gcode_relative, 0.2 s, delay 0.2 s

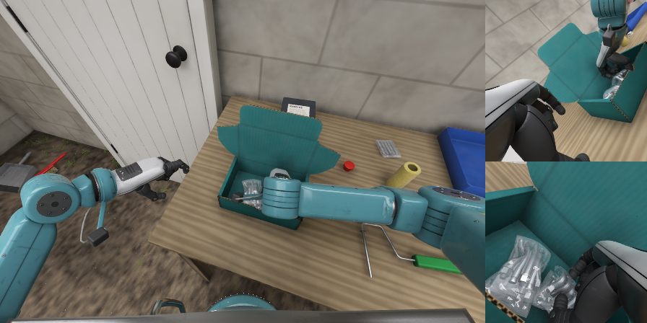R 414 -95 21, 0 -1 -100, 95 -32 0, 10, tips 18 29 106, 17 65 108, 6 43 73. L 401 159 122, 28 -33 -90, -58 69 -43, 44, tips 15 -7 120, 14 -88 120, 6 -43 75. Base. Head -1 53. Camera 134 -1 559, 60 -1 -80, -2 -100 0

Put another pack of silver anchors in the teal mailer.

T1 G91 G1 X0.0 Y0.0 Z0.0 A0.0 B0.0 C0.0 S30.5
T1 M100 (thumb) -1.6 -5.4 0.6
T1 M100 (index) -1.3 6.4 0.1
T2 G91 G1 X0.0 Y0.0 Z0.0 A0.0 B0.0 C0.0 S43.9
